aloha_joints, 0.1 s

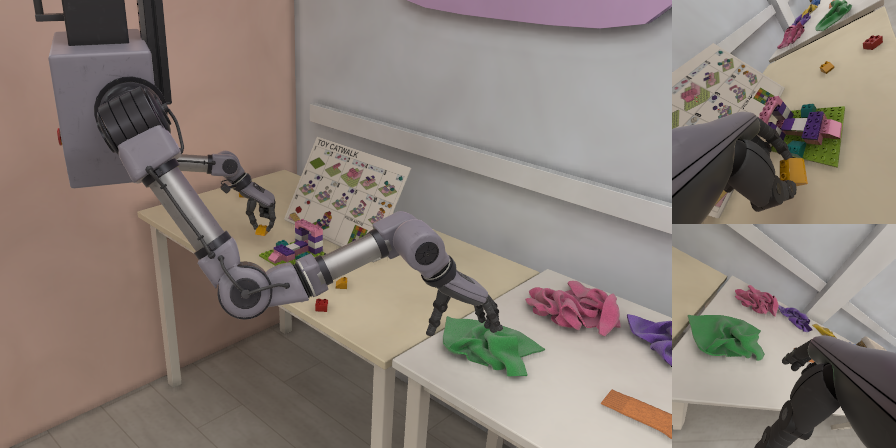R joints 23 23 87 24 -73 -1, 592 -425 195, 0 0 -100, 100 0 0, 96, tips 15 -12 123, 26 105 124, 5 106 125, -16 106 122, -40 102 103. L joints -14 41 98 54 -47 -23, 405 449 55, 0 0 -100, -93 37 0, 13, tips 11 -27 124, 22 -65 125, 5 -44 65, -12 -41 57, -27 -38 53. Torso joints 528. Base. Camera -3 -1400 910, 30 86 -41, 95 -33 1
[-0.241, 0.715, 1.703, 0.941, -0.820, -0.401, 0.13, 0.011, -0.027, 0.124, 0.022, -0.065, 0.125, 0.005, -0.044, 0.065, -0.012, -0.041, 0.057, -0.027, -0.038, 0.053, 0.396, 0.408, 1.524, 0.413, -1.278, -0.019, 1.00, 0.015, -0.012, 0.123, 0.026, 0.105, 0.124, 0.005, 0.106, 0.125, -0.016, 0.106, 0.122, -0.040, 0.102, 0.103, 0.528, 0.000, 0.000, 0.000]

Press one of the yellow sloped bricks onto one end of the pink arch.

[-0.223, 0.623, 1.783, 0.674, -0.878, -0.107, 0.00, 0.022, -0.062, 0.109, 0.019, -0.031, 0.108, 0.005, -0.044, 0.063, -0.011, -0.041, 0.057, -0.027, -0.039, 0.052, 0.396, 0.408, 1.524, 0.412, -1.279, -0.020, 1.00, 0.015, -0.012, 0.123, 0.026, 0.105, 0.124, 0.005, 0.106, 0.125, -0.016, 0.106, 0.122, -0.040, 0.102, 0.103, 0.528, 0.000, 0.000, 0.000]
